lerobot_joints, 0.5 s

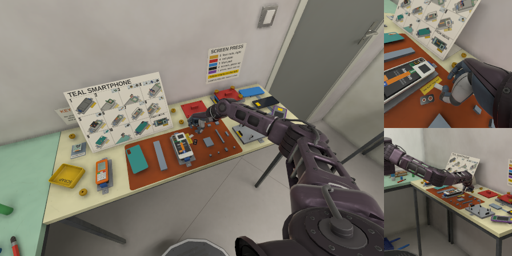R joints 52 49 -64 74 93 -44 -5, 562 -197 29, -14 36 -92, 93 37 0, 9, tips 15 24 90, 15 54 91, 5 36 62, -8 34 55, -18 33 50. Torso joints 613. Base. Head -20 49. Camera 125 -30 580, 62 -23 -75, -34 -94 0
{"j1.pos": 51.9, "j2.pos": 48.5, "j3.pos": -63.6, "j4.pos": 74.4, "j5.pos": 93.5, "j6.pos": -43.7, "j7.pos": -4.9, "grip.pos": 11, "thumb_x.pos": 14.5, "thumb_y.pos": 24.0, "thumb_z.pos": 90.3, "index_x.pos": 14.8, "index_y.pos": 54.5, "index_z.pos": 91.5, "middle_x.pos": 5.3, "middle_y.pos": 36.3, "middle_z.pos": 62.0, "ring_x.pos": -8.3, "ring_y.pos": 33.7, "ring_z.pos": 55.4, "little_x.pos": -18.0, "little_y.pos": 33.0, "little_z.pos": 50.0, "t1.pos": 612.7, "forward.pos": 0.0, "left.pos": 0.0, "turn_left.pos": 0.0, "pan.pos": -20.2, "tilt.pos": 48.6}

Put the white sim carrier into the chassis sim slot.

{"j1.pos": 51.0, "j2.pos": 46.9, "j3.pos": -67.0, "j4.pos": 76.5, "j5.pos": 83.7, "j6.pos": -39.7, "j7.pos": 0.6, "grip.pos": 11, "thumb_x.pos": 14.6, "thumb_y.pos": 23.8, "thumb_z.pos": 90.4, "index_x.pos": 14.8, "index_y.pos": 54.6, "index_z.pos": 91.6, "middle_x.pos": 5.3, "middle_y.pos": 36.3, "middle_z.pos": 62.1, "ring_x.pos": -8.3, "ring_y.pos": 33.7, "ring_z.pos": 55.4, "little_x.pos": -17.8, "little_y.pos": 33.1, "little_z.pos": 50.1, "t1.pos": 612.7, "forward.pos": 0.0, "left.pos": -0.1, "turn_left.pos": 0.0, "pan.pos": -20.1, "tilt.pos": 48.6}
